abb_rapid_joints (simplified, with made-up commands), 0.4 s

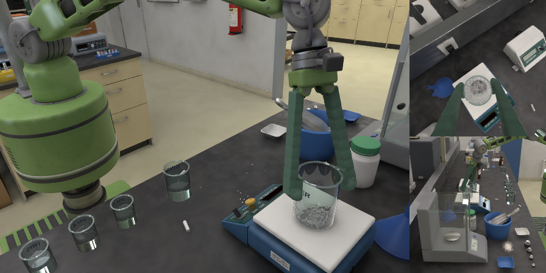R joints 69 62 46 -18 60 -122, 293 -808 180, -17 -30 -94, -87 49 0, 84. Torso joints 114. Camera -141 -1017 547, 54 68 -49, 76 -65 -7
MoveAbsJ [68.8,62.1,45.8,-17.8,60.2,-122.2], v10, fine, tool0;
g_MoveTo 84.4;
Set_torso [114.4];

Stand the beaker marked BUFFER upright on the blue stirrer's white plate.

g_MoveTo 107.6;
